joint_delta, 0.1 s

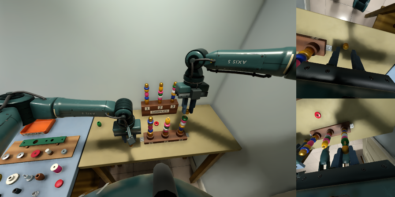R joints 106 27 -109 89 -67 87 45, 456 -122 982, -20 -5 -98, 22 -98 0, 19. L joints 74 39 -96 113 -108 81 -91, 380 124 833, 0 0 -100, -21 98 0, 33. Torso joints 394. Base. Camera 113 9 1330, 75 8 -65, 11 -99 0

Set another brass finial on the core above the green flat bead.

R494500497500496494501481 B500500500
